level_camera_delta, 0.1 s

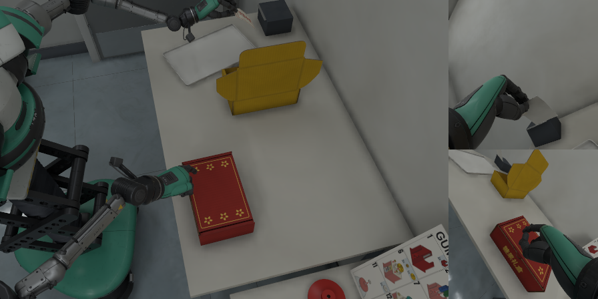R -123 941 476, 11 99 8, 75 -14 65, 0, tips 32 78 95, 28 110 121, 5 40 64, -9 38 59, -22 37 55. L 31 890 1172, 84 45 30, -42 89 -16, 0, tips 15 -41 123, 21 -51 126, 4 -53 125, -13 -48 120, -27 -49 109. Base. Camera 1842, 0 84 54, 100 0 0

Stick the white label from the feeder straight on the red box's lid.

R500500500500500500500t500500500i500500500m500500500r500500500l501500500 L500500500500500500501t502486495i499511495m500504498r500500500l500499500 B492447518
